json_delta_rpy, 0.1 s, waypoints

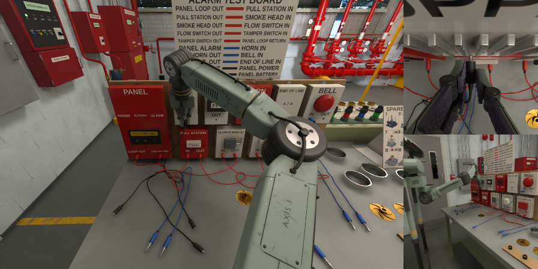R 813 231 262, 36 10 -93, 26 -97 0, 13. Base. Camera 243 21 569, 82 20 -53, 24 -97 0

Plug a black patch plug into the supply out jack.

{"arm": {"position": {"x": 4.7, "y": 1.3, "z": -0.3}, "rotation": {"roll": -0.5, "pitch": -0.2, "yaw": 0.6}, "grip": 0.00}, "base": {"forward": -0.3, "left": -0.1, "turn_left": 0.0}}
